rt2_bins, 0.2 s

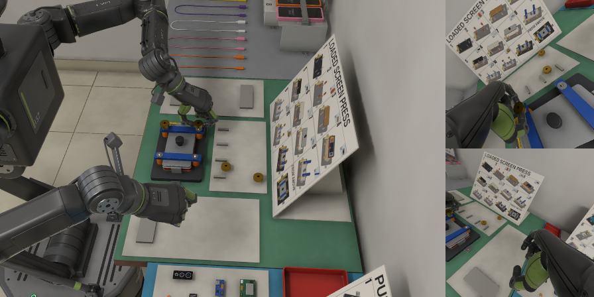R 466 -299 152, -8 33 -94, 98 20 -1, 22, tips 16 21 107, 17 73 108, 6 43 74, -10 40 66, -21 39 60. L 494 56 50, 1 0 -100, -100 -1 -1, 10, tips 18 -29 107, 18 -64 108, 7 -45 65, -10 -42 58, -21 -41 52. Base. Camera 607 -860 934, -3 69 -73, 100 6 1

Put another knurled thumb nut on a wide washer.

0 128 128 128 128 128 128 195 128 128 128 128 128 128 128 128 128 128 128 128 128 128 128 128 129 127 128 128 128 255 128 128 128 128 128 128 128 128 128 128 128 128 128 128 128 128 128 128
